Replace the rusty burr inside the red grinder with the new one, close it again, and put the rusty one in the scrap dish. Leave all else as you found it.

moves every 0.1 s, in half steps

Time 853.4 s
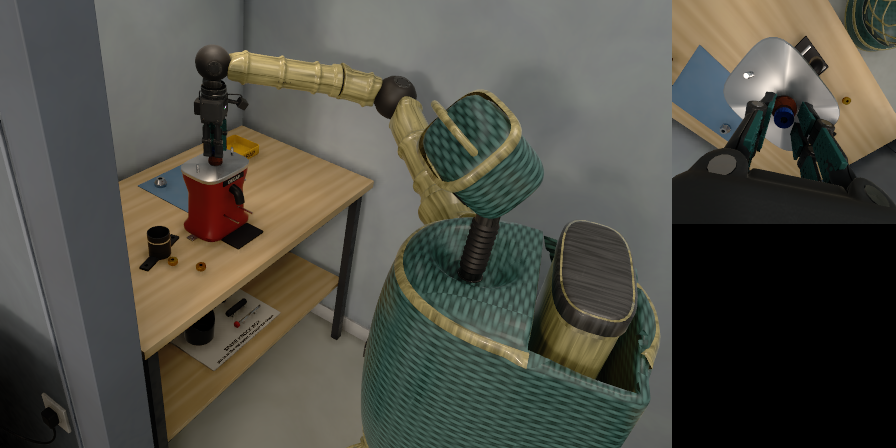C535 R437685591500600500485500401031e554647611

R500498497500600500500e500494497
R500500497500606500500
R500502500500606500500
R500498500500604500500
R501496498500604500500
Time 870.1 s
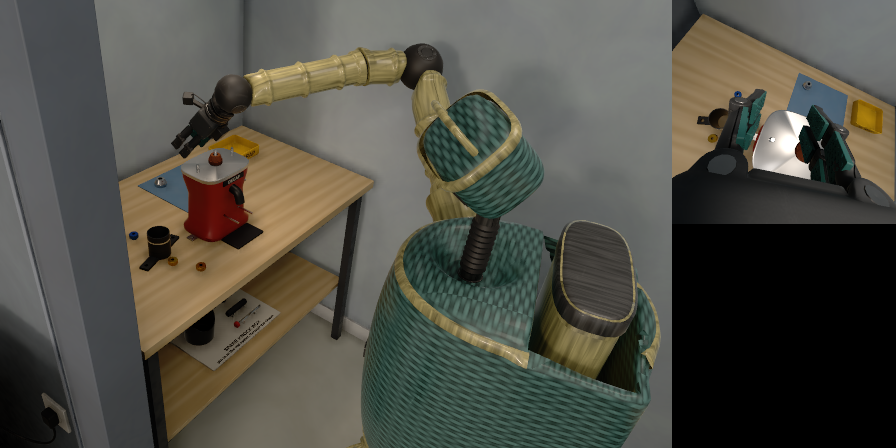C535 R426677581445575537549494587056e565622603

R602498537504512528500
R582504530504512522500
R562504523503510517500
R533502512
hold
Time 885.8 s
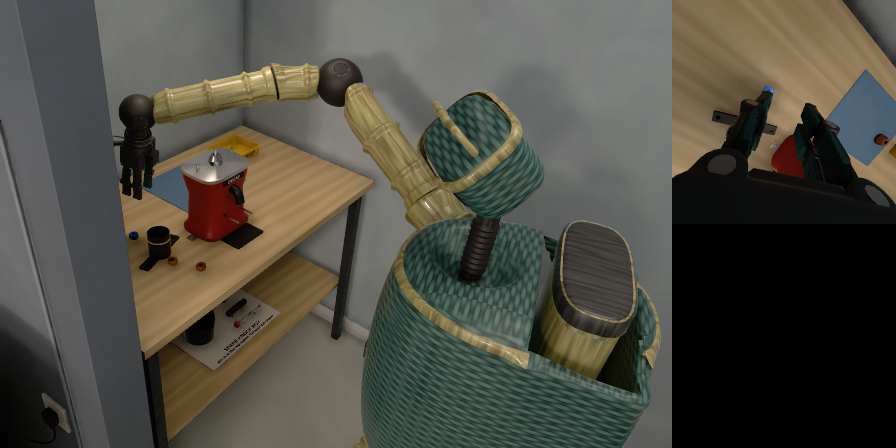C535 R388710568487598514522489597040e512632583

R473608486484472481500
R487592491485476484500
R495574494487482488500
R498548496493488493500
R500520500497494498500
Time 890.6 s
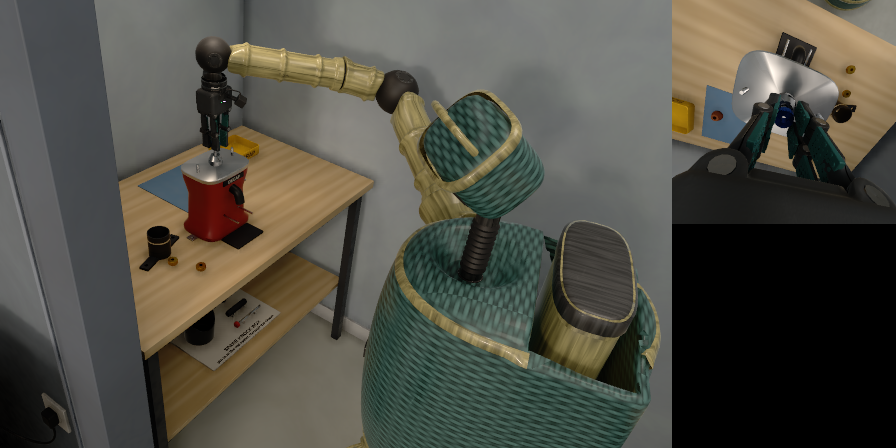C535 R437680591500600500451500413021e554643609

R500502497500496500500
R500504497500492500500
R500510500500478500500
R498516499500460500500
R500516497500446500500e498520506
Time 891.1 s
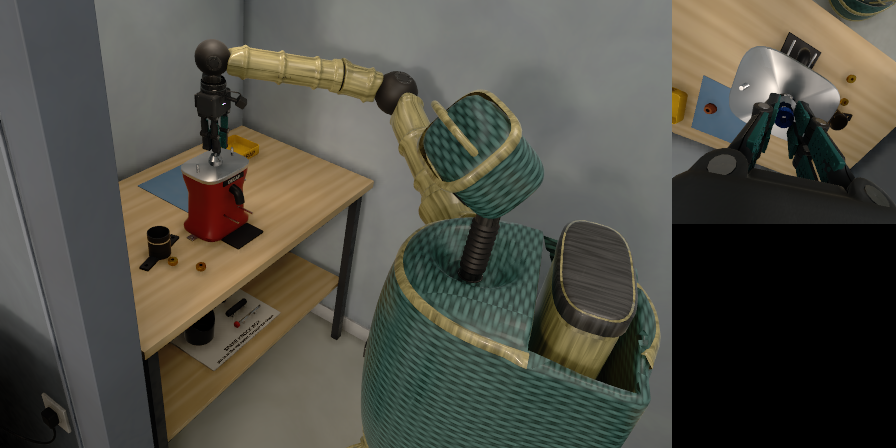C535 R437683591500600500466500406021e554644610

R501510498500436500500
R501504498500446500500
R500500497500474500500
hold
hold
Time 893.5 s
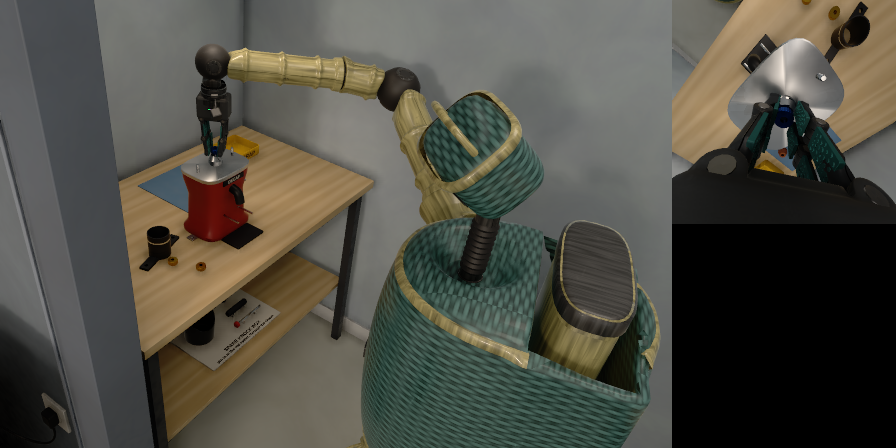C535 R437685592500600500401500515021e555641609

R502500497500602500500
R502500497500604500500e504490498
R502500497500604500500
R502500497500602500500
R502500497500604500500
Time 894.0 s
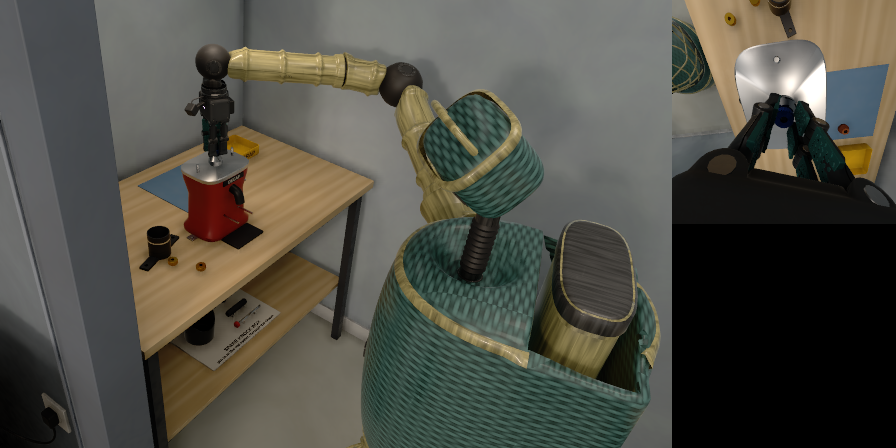C535 R437685591500600500447500585021e555637607

R502500497500606500500
R502500497501608498500
R502500497501608498500e502486494
R502500497500608500500
R502500497500606500500
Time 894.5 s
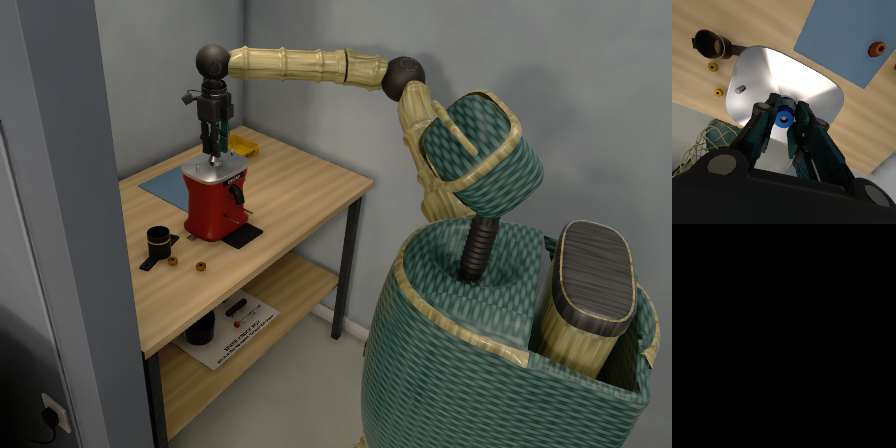C535 R437685591499600500551501586021e556632606

R502500497501606498500
R502500497501608498500
R502500497500608500500
R502500497500606500500
R502500497501606498500
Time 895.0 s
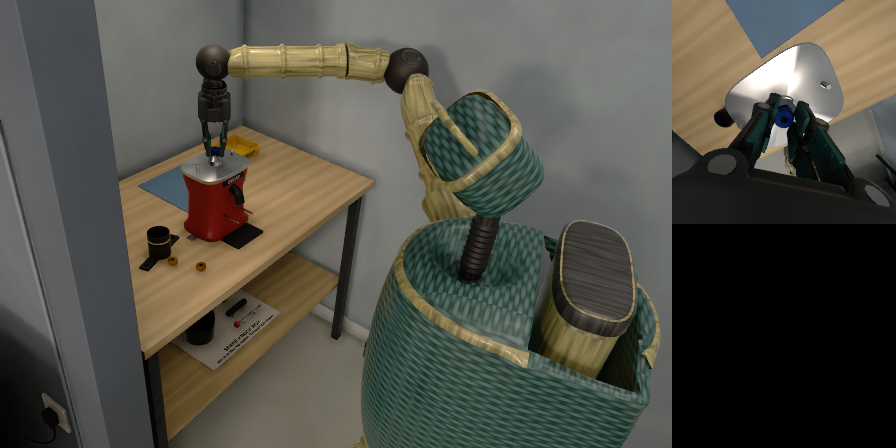C535 R437685591499600500600501505021e556626603

R502500497500608500500e499478487
R502500497500608500500
R501500498498608499500
R501500498498606499500
R501500498501592498500
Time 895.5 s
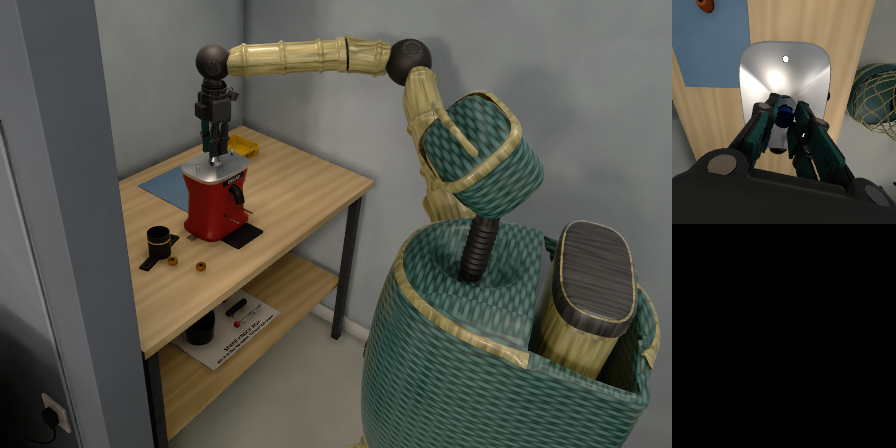C535 R436685591499600500559500419021e556619598

R501500498501570498510e497482488
R501500498500542500500
R501498498500516500500
hold
R500498497500496500500
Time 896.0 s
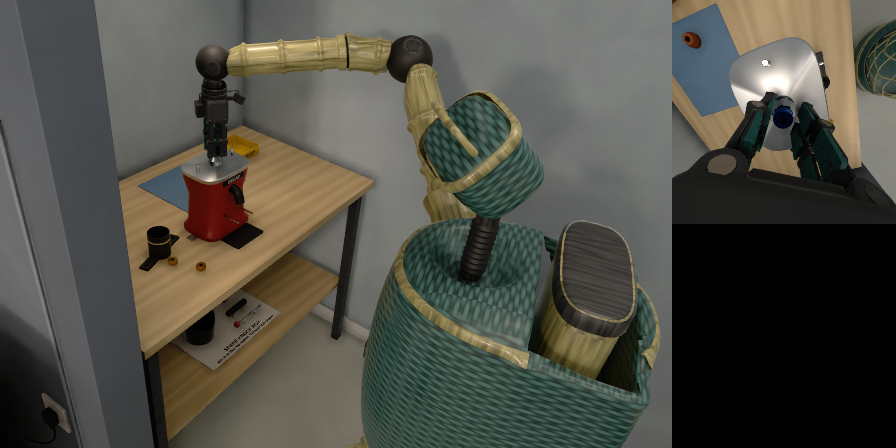C535 R437685591500600500537500407031e556616597

R500500500500464500500
R500500500500422500500
R500500500500400500500
R501498498500394500500
R501498498500394500500
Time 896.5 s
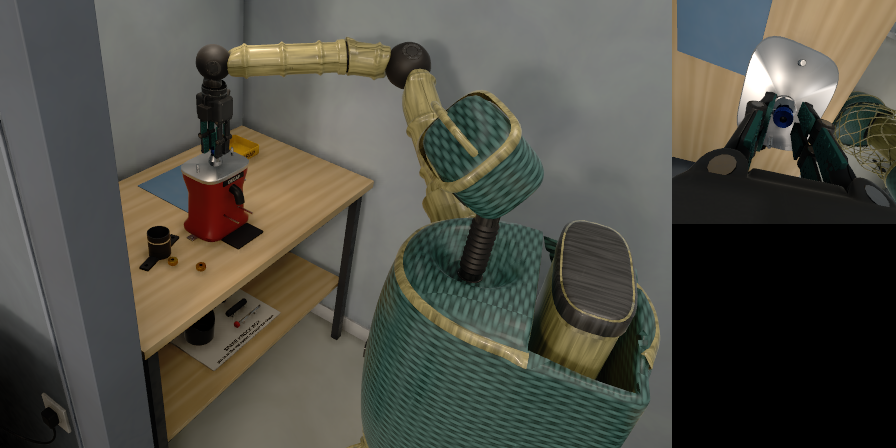C535 R437685591500600500591500459031e557621600

R501500498500394500500
R498502499500394500500e498530516
R498500499500394500500
R500500500500394500500
R501498498500394500500
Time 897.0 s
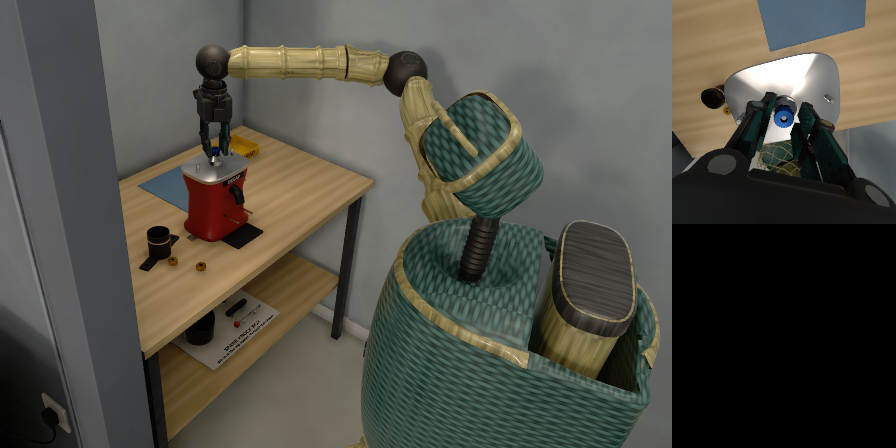C535 R437685591500600500585500553031e556628604

R501498498500394500500
R500498497500394500500
R500500497500394500500e496526512
R501500498500394500500
R500500500500394500500
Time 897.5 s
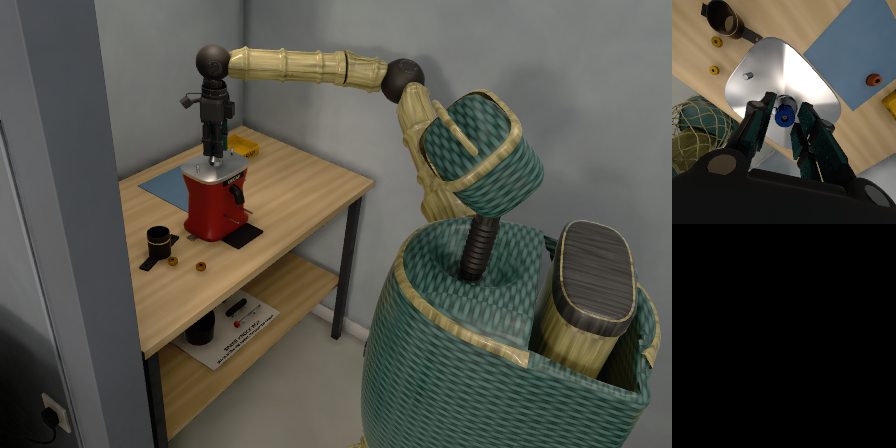C535 R437685591500600500502500600031e556634606

R498500499500394500500
R500500497500394500500
R501500498500394500500
R501498498500394500500
R498500499500394500500
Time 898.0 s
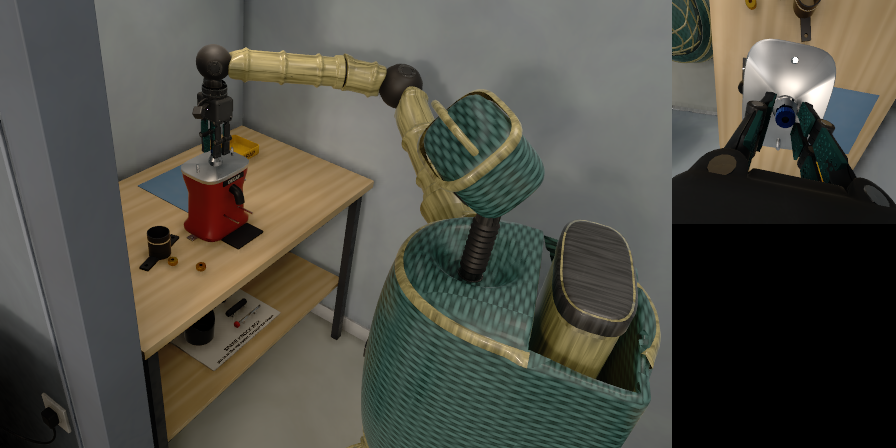C535 R437685591500600500418500557031e555638608

R498500499500394500500e495522506
R500498500500394500500
R501500498500394500500
R500498497500408500500
R500498497500430500483
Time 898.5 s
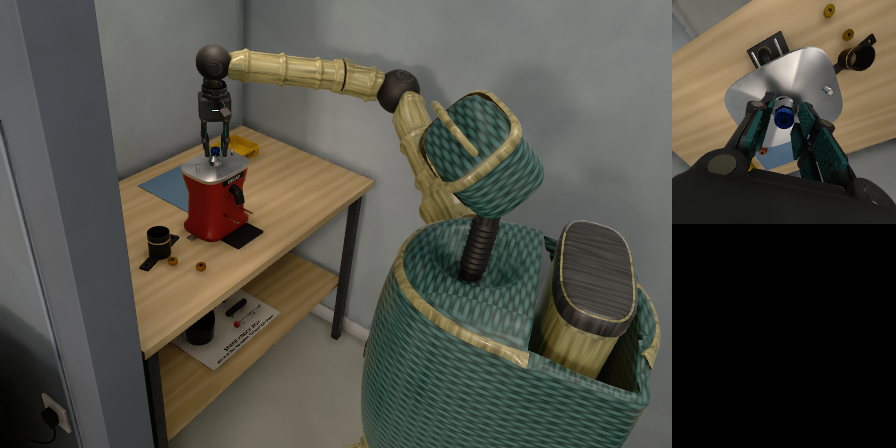C535 R437685591500600500403500476031e555642609

R500500500500458500500
R500500500
R501500498501496498500
hold
hold
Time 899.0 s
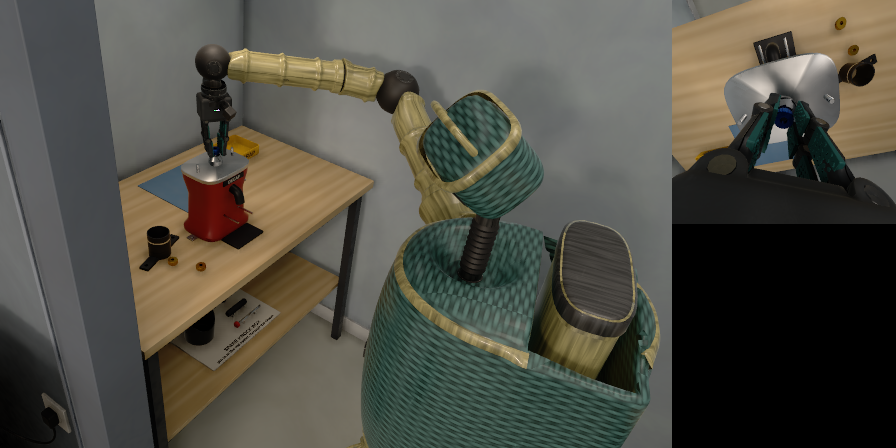C535 R437685591500600500409500458021e554643609

R501500498500546500504
R501500498500590500500
R501500498500606500500e502490497
R501500498500606500500
R501500498500608500500
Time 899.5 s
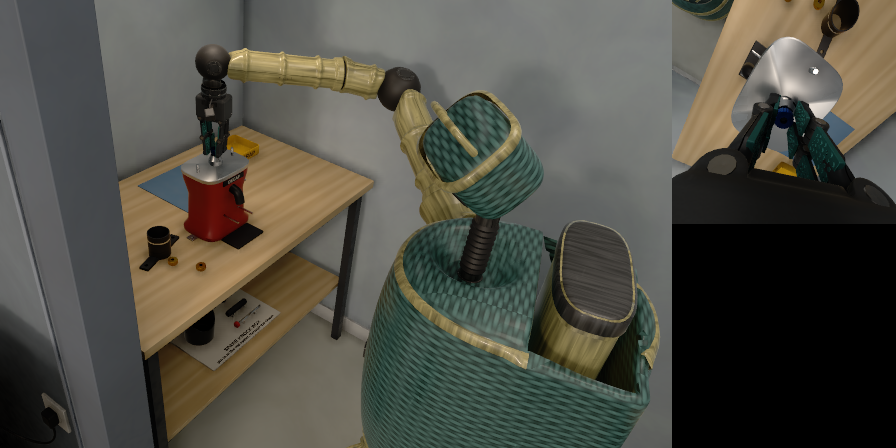C535 R436685591500600500407500536021e555640609

R503500500501608498500
R503500500501608498500
R503500500500608500500e502488497
R503500500500608500500
R504500498500610500500
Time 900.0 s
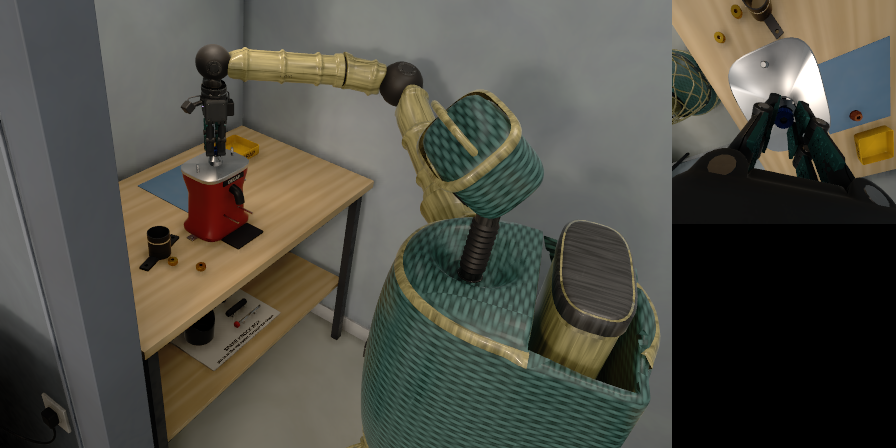C535 R436685591499600500478500598021e556636607

R504500498501610498500
R504500498500608497500
R504500498500608497500
R504500498500608500500e500484493
R502500497500608500500
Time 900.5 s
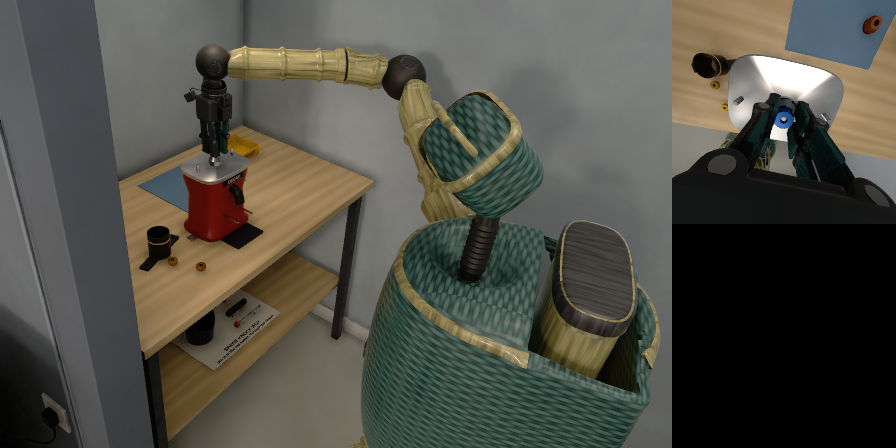C535 R436685592499600500562500578021e556631605

R502500497498608499500
R502500497498608499500
R502500497501608498500
R502500497501608498500
R502500497500608500500e501478488
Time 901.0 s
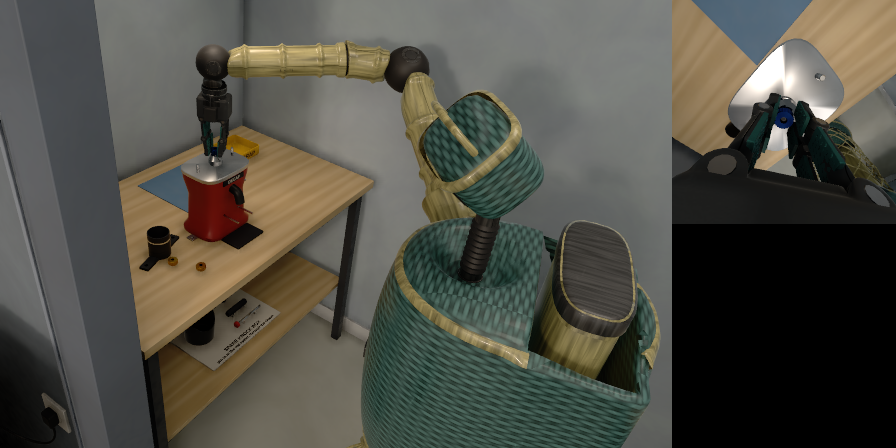C535 R437685592499600500598501481021e556624602

R502500497500608500500
R502500497500608500500
R502500497500606500500
R501500496500590500500
R501500496500568500510
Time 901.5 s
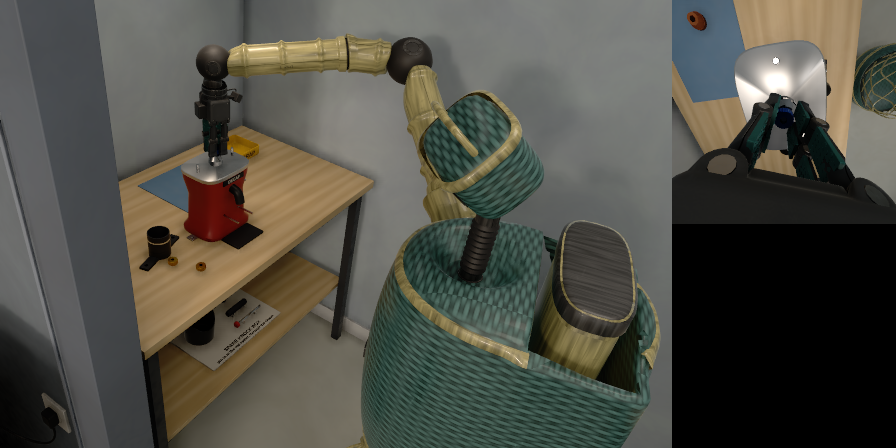C535 R437685591499600500552500415021e556617598

R500500497500540500500
hold
R501498498
R501498498500496500500
R501498498500462500500e499518512
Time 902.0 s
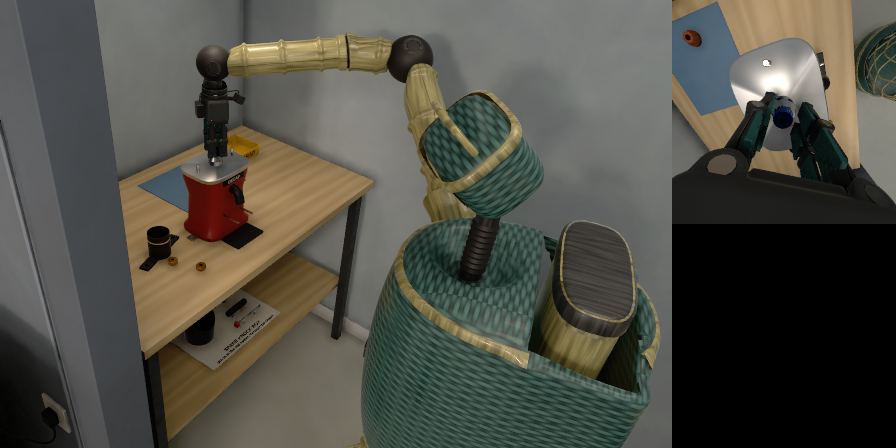C535 R437685591500600500541500409031e556616597

R498500499500420500500
R500502500498398499500
R500500500500394500500
R500498497500394500500
R501500498500394500500
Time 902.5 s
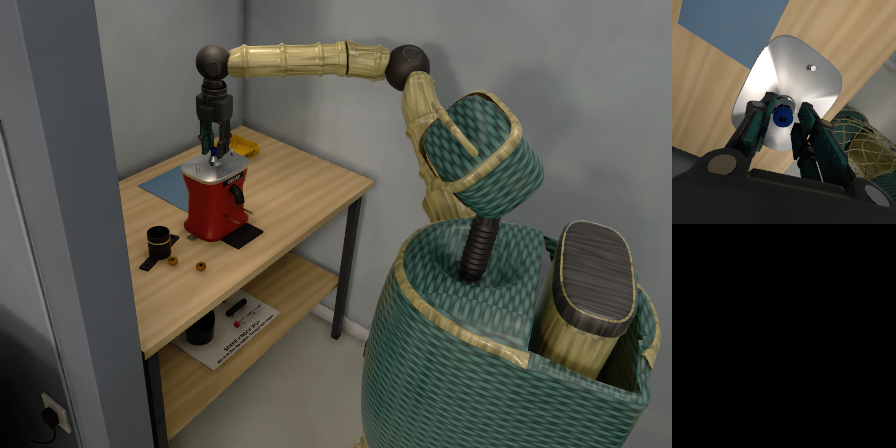C535 R437685591500600500595500469031e556623601

R500500500500394500500
R500500500500394500500e499528514
R500498497500394500500
R500500497500394500500
R500500497500394500500
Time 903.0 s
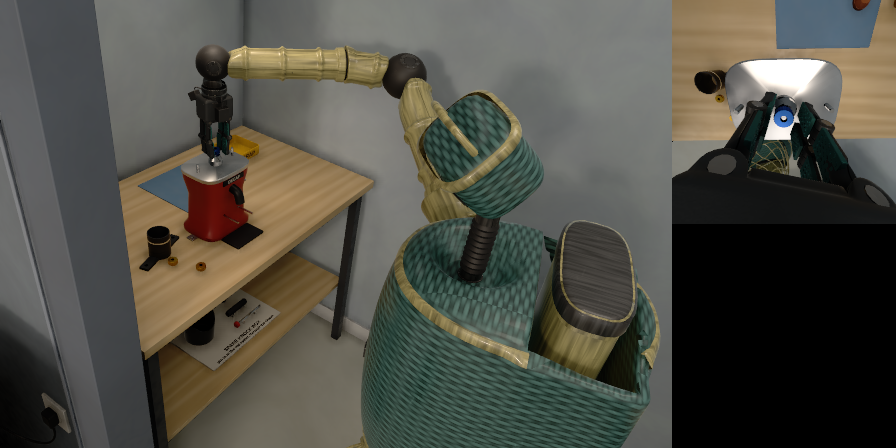C535 R437685591500600500578500563031e556630604

R500500497500394500500
R500500500500394500500
R500498500500394500500e497524510
R501500498500394500500
R501500498500394500500
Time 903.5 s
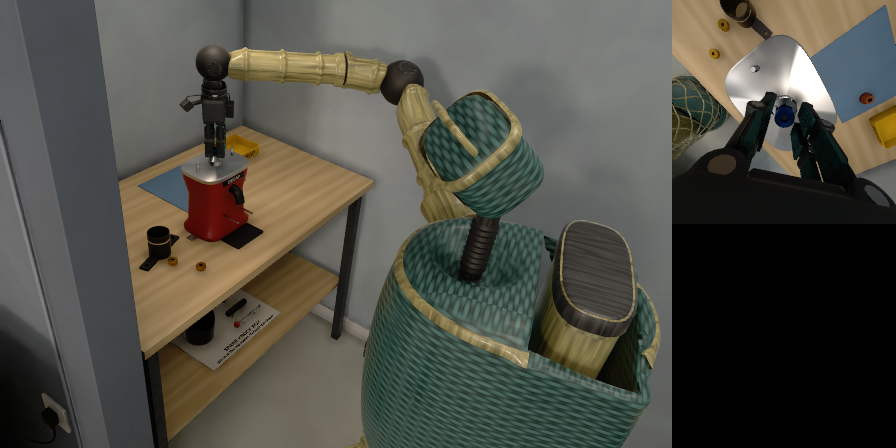C535 R437685591500600500481500598031e556635607

R500500497500394500500
R500498497500394500500
R498498499500394500500
R500500500498394499500
R500500500500394500500e495522506
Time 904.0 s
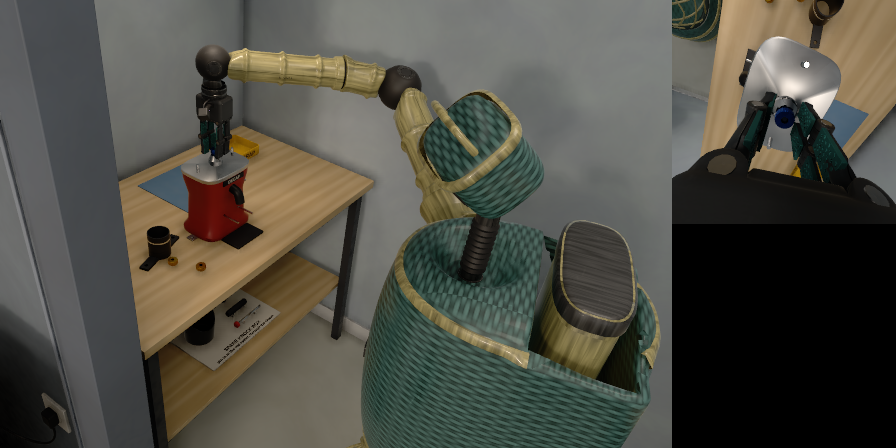C535 R437685591500600500412500547031e555639608

R501500498500394500500
R501500498500394500500
R500498497500410500500
R500500497500432500483
R498498499500460500500
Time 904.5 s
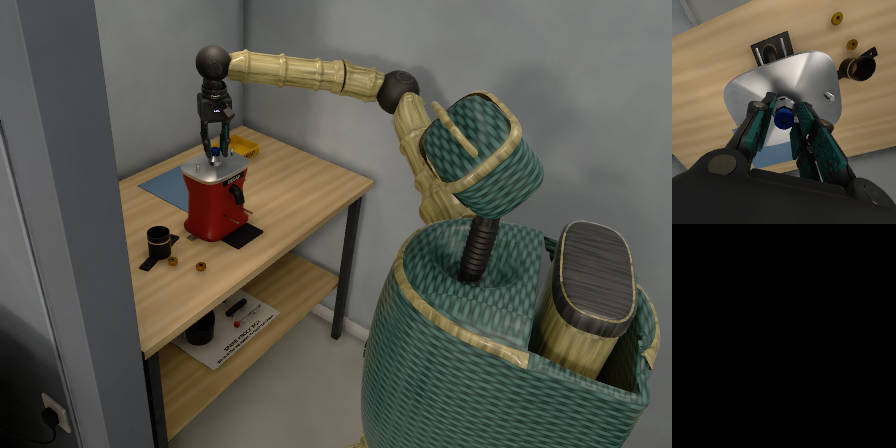C535 R437686591500600500408500461023e555643609

hold
R501498498
hold
hold
R501498498500544500500
R501498498500588500500
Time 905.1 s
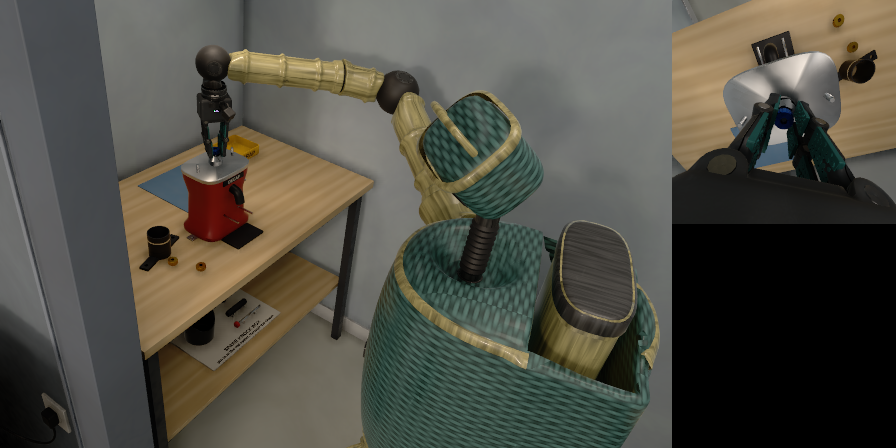C535 R437686591500600500405500469021e555643609

R501498498501606498500
R501498498501606498500e500490497
R501498498501608498500
R503498500500608500500
R503498500500608500500
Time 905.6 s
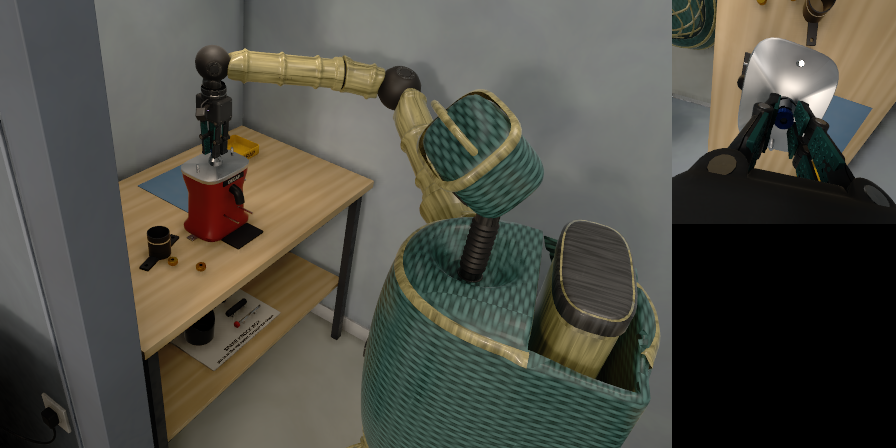C535 R436686591500600500421500562021e555639608

R503498500501608498500
R504498498501608498500
R504498498501608498500
R504498498501608498500e502486494
R504498498501608498500
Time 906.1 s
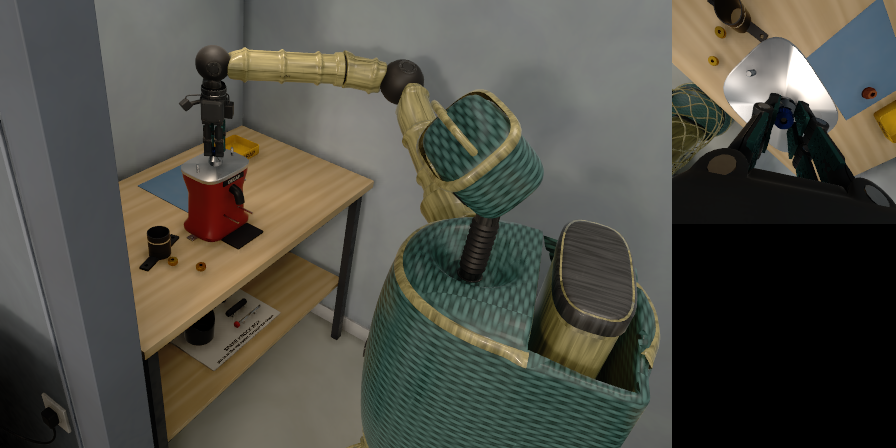C535 R436686591499600500508500600021e556635607

R504498498500608500500
R504498498500608500500
R504498498500608497500
R502498497500608497500
R504498495498606499500
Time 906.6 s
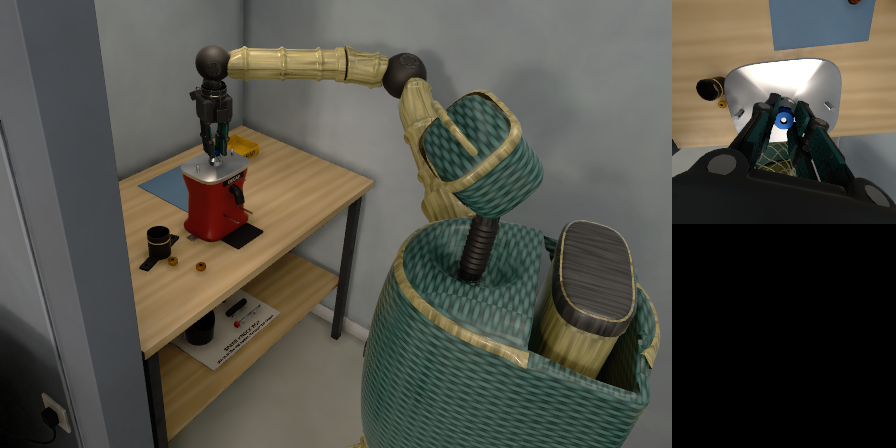C535 R436686592499600500588500548021e556629604

R504498495500606500500e501480491
R502498497501608498500
R502498497498608499500
R502498497500608500500
R502498497501608498500
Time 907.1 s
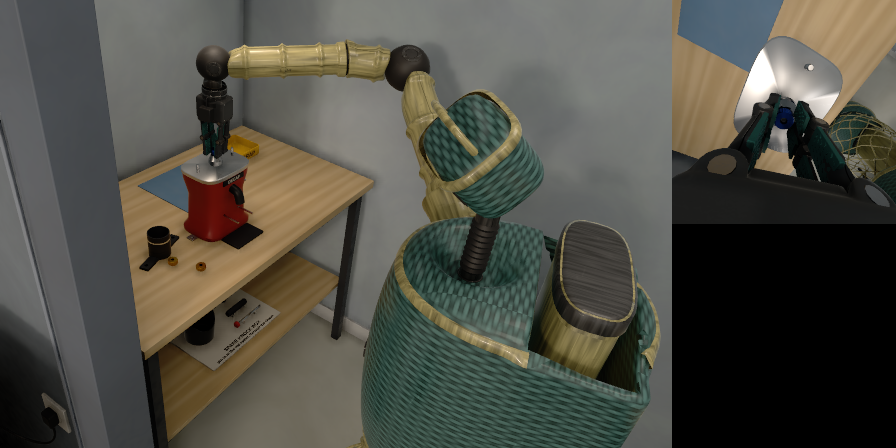C535 R437686592499600500588501453021e557622601

R502498497501604498500
R501498496500588500500e498480486
R501498496500566500510
R500498497500538500500
hold
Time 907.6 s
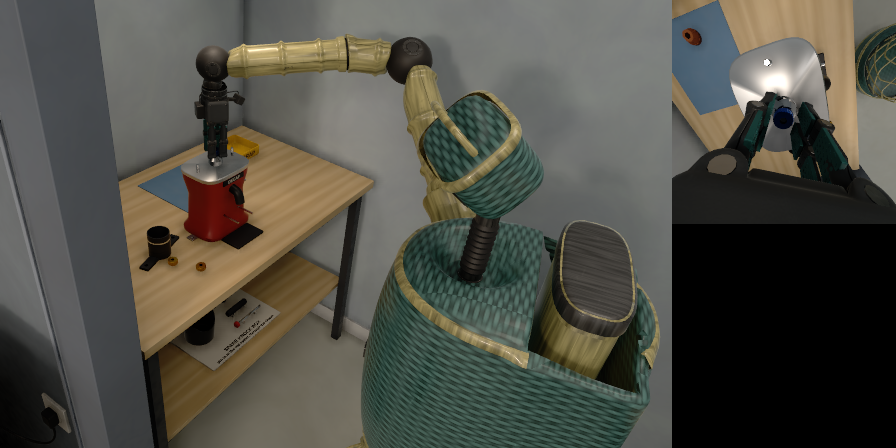C535 R437686591500600500539500408031e556617597

R501498498
R502500501498496499500
R500500500498460499500
R500500497500418500500
R501500498500398500500
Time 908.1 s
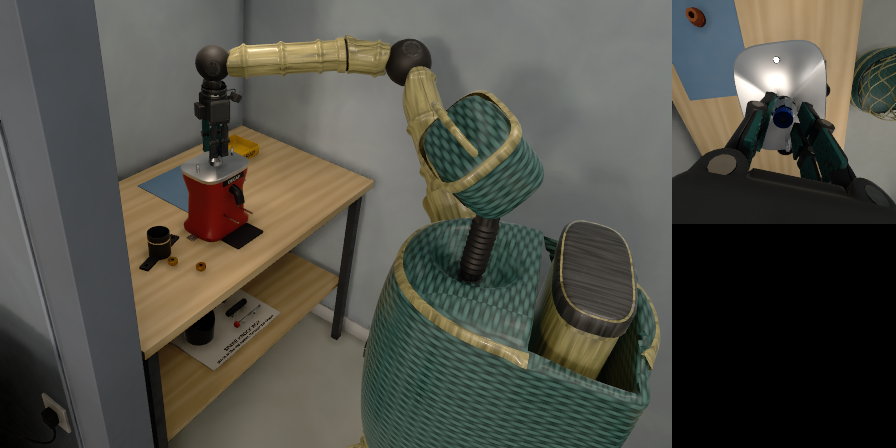C535 R437686591500600500562500422031e556619599

R500500500500394500500
R498498499500392500500
R500500497500392500500e500532517
R501498498500394500500
R500500500500394500500
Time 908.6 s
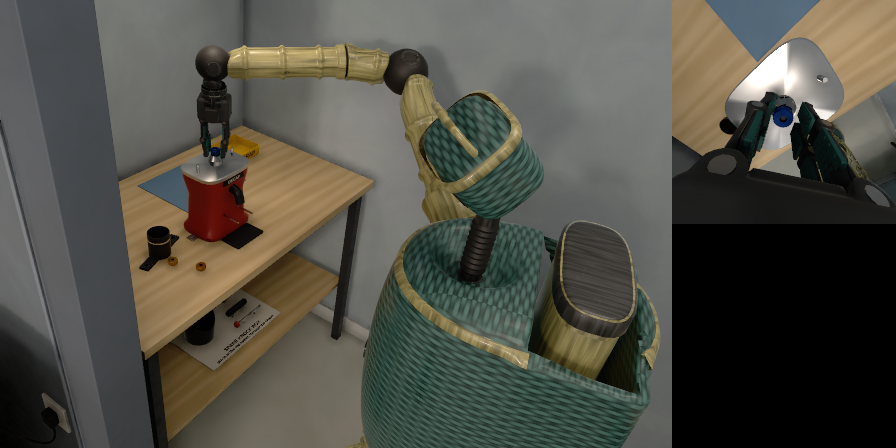C535 R437686591500600500600500500031e556627603

R500498497500392500500
R500500497500392500500
R500500497500394500500
R500500500500394500500
R500500500500392500500
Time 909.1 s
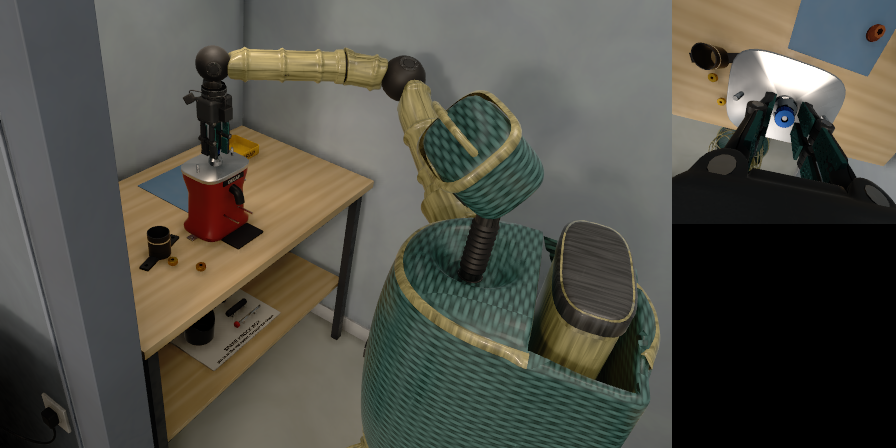C535 R437686591500600500555500584031e556632605

R501498498498392499500e497526510
R500500497498394499500
R498500499500394500500
R500500497500394500500
R501498498500394500500
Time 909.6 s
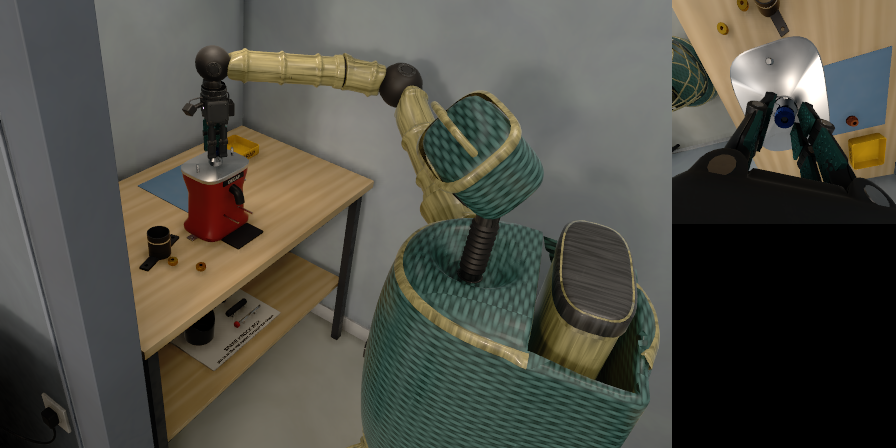C535 R437686591500600500460500592031e555637607

R500498500500392500500
R500500500500392500500
R500500497500394500500
R500500497500396500500e497520508
R501498498498396499500
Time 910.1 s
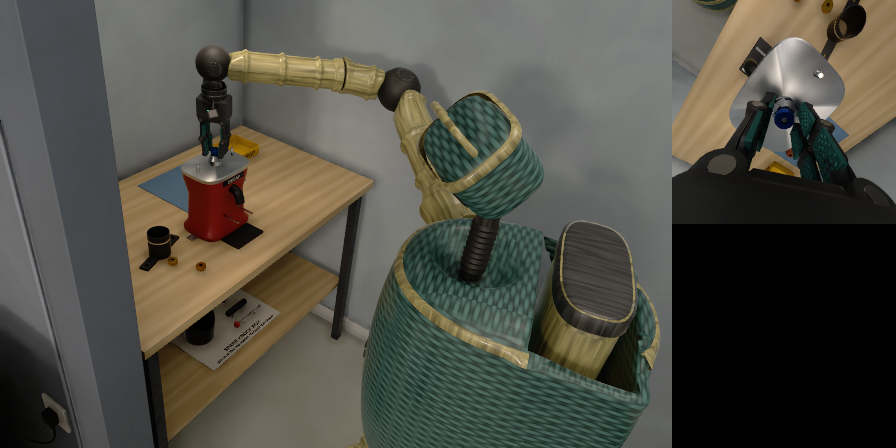C535 R437686591500600500400500507031e555642609

R500500500498410499500
R498500499500430500484
R500498497502458501500
R501498498500484500500
hold
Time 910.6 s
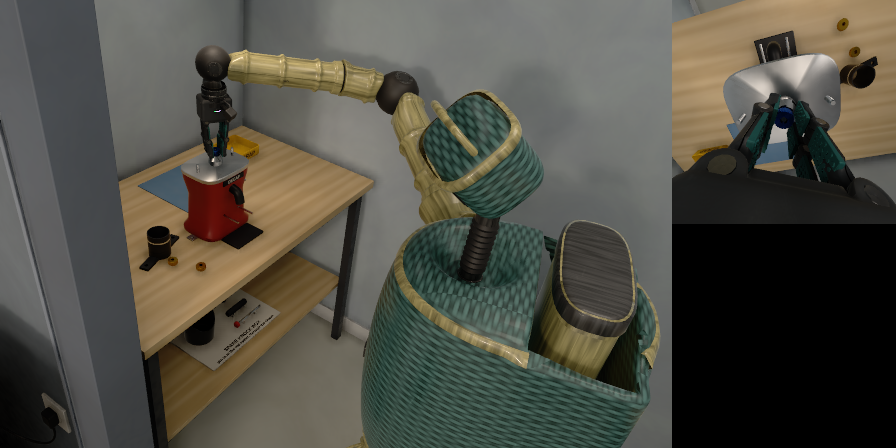C535 R437686591500600500411500455021e554644610

hold
R501498498500500500493
R501498498500500500504
hold
hold
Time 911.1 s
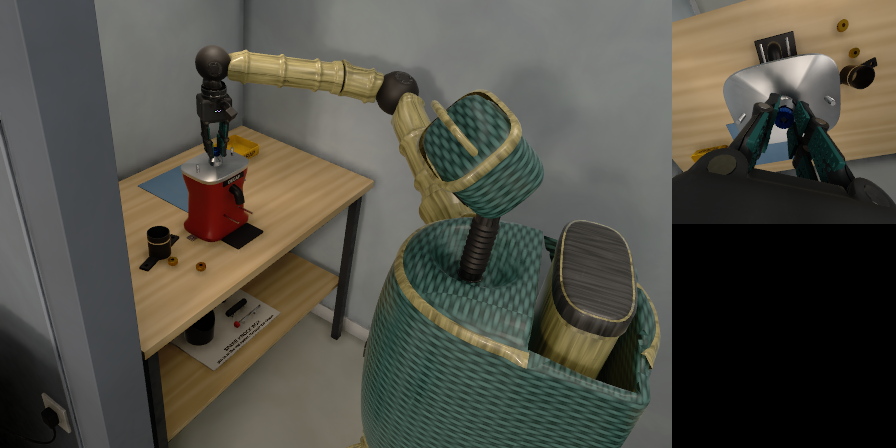C535 R437686591500600500411500454021e554644610

hold
hold
R501498498500544500500
R501498498500588500500
R501498498500606500500
R501498498500608500500e502490497
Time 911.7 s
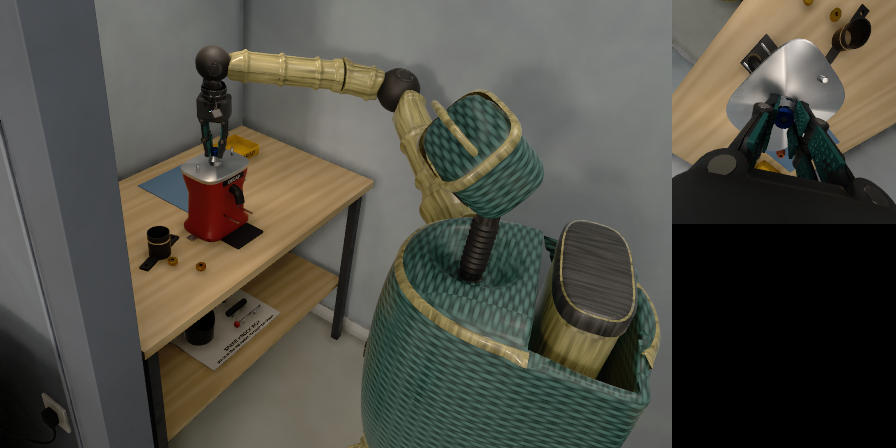C535 R437686591500600500401500513021e555641609

R501498498501608498500
R501498498501606498500
R501498498500606500500
R502498497500606500500
R504498498501606498500
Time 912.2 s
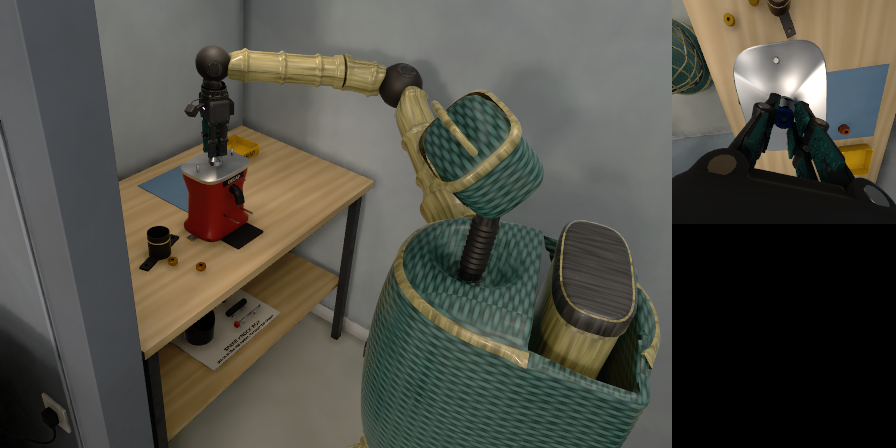C535 R436686591500600500456500590021e555637608

R502498497501606498500e501488496
R502498497500606500500
R502498497500606500500
R502498497501606498500
R502498497501606498500
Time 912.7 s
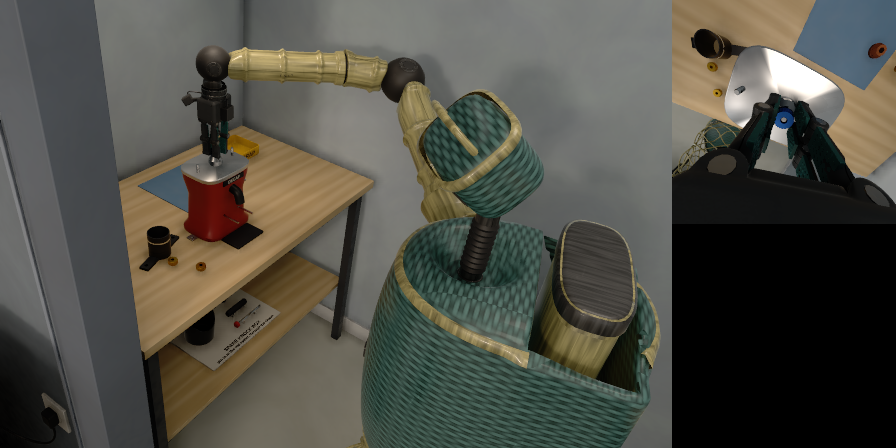C535 R436686591499600500550500586021e556633606

R502498497500606500500
R502498497498606499500
R502498497498606499500
R502498497501606498500e500482490
R502498497501606498500
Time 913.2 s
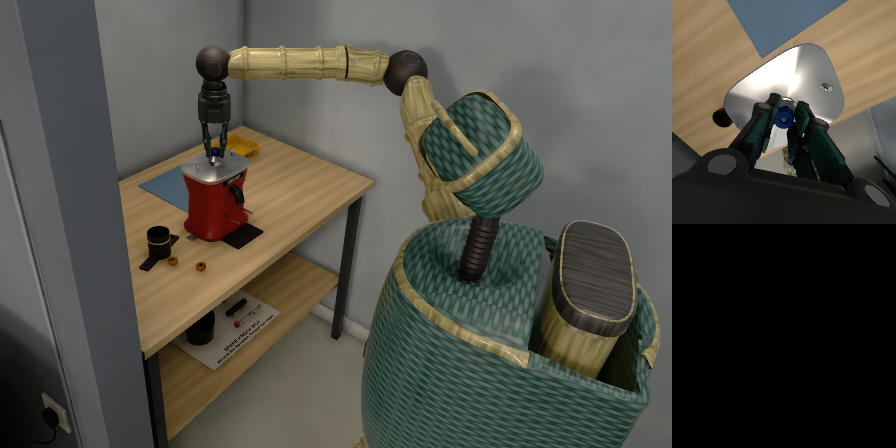C535 R437686591499600500600501506021e556627603

R502498497500606500500
R502498497500606500500
R502498497498604499500
R501498498500588497500
R501498498501566498500
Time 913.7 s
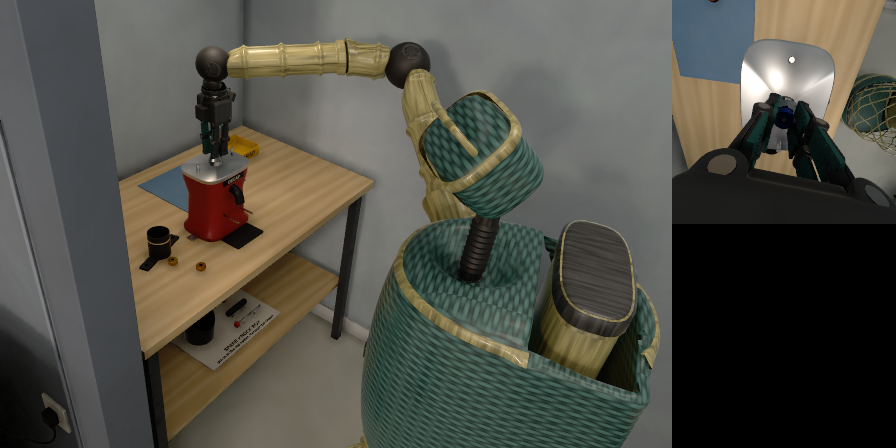C535 R436686591500600500573500432021e556621600

R502496497500538500500
R502496497500516500500
hold
hold
R501496498500502500510
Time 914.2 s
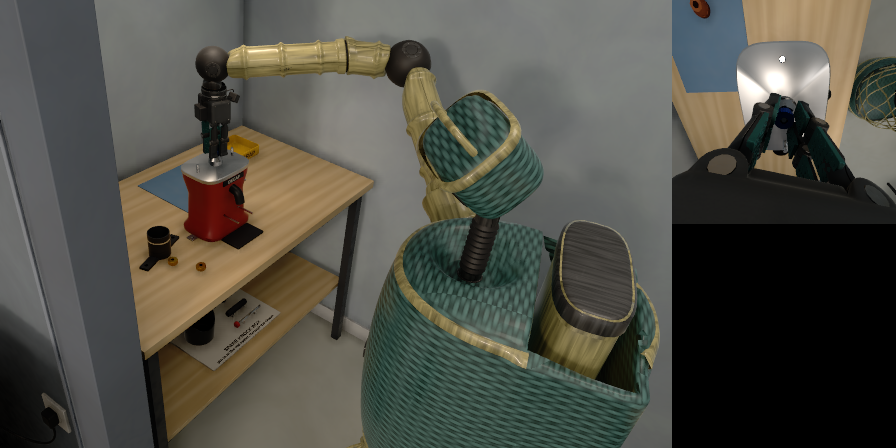C535 R436686591500600500561500421021e556620599

R501496498500502500509
hold
hold
R501496498
R500472497502494501500
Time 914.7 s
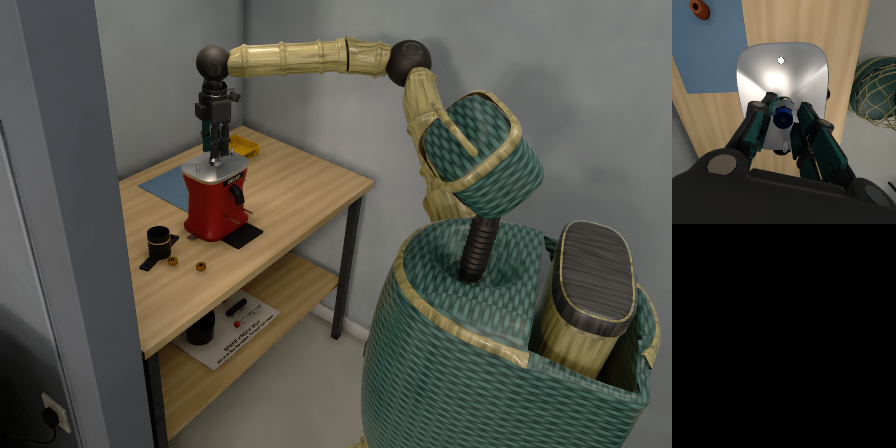C535 R437685591500600500561500421030e557619599

R496446492503482507500
R486438465508456516500
R474450437514430525500e518500506
R462488413523414529500
R456528404528410530540
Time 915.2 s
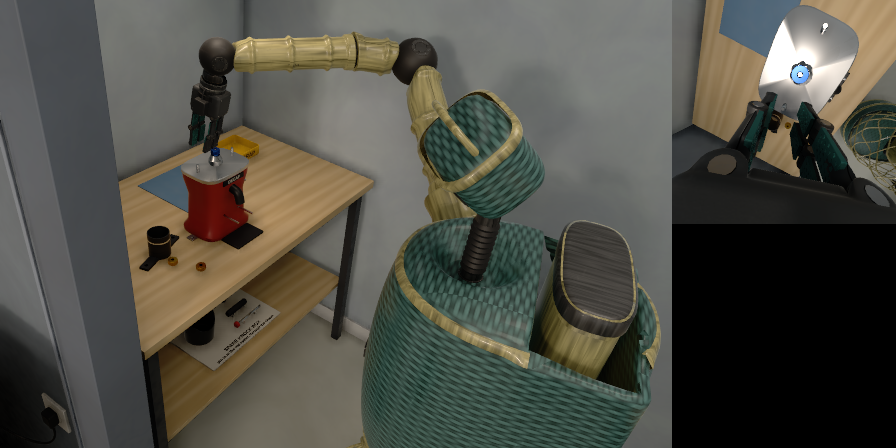C535 R430676577479597508591523466030e560618599

R457556402534410527540
R459568406540412527540
R463578414546414526529
R468588425550416524500e475524507
R473602438556418521500e471528506
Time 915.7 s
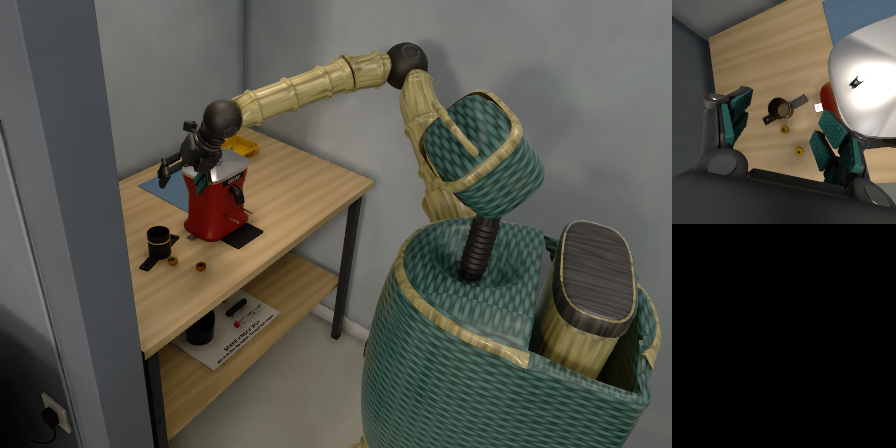C535 R420695555448584517577537552085e555622600

R479608450560424519500e465528504
R486606465559432518500
R492596477555442516500
R497580488548456512500
R499562494537468510500
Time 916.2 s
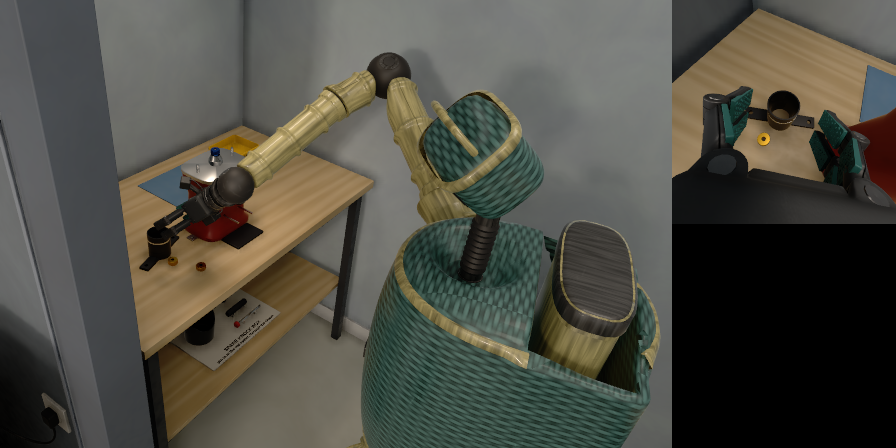C535 R417720548428566522533505594085e545629601

R501534498521482505500
hold
hold
R500502500
R497504500
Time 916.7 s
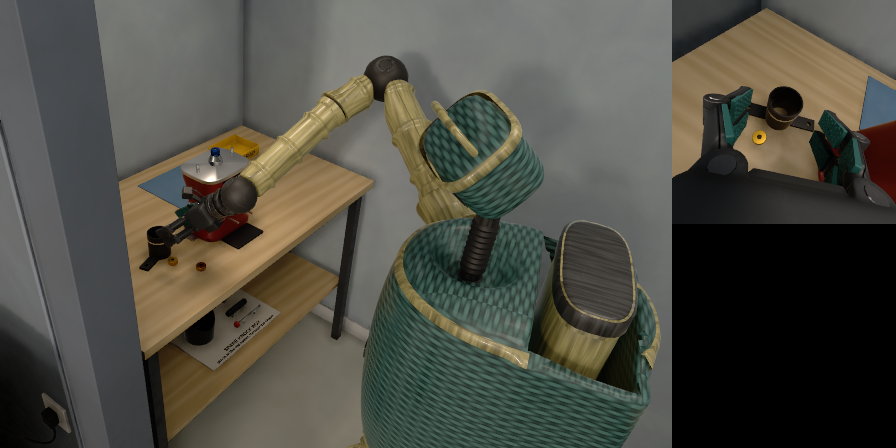C535 R417723548426563522528500596085e544632601

R486518505
R471532509
R459544512
R456544513
R462536512
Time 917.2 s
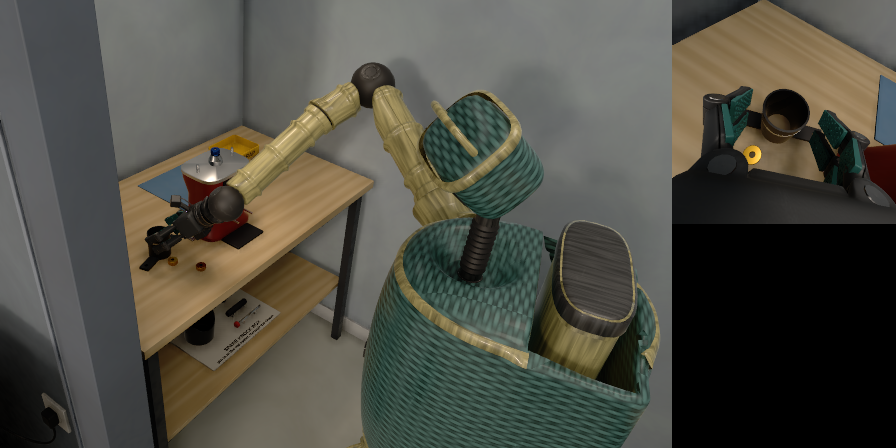C535 R408732551426563522529500596085e536636600

R470526508
R481516506
R488508503502500501461
hold
hold
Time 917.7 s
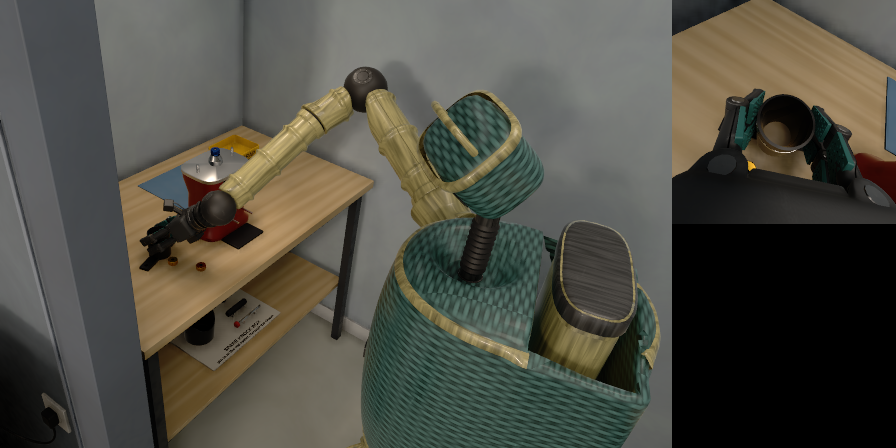C535 R404735552426563522529500596057e532639599

R501500498
hold
hold
R500468500
R500434500500502500500
R500398500500506500500
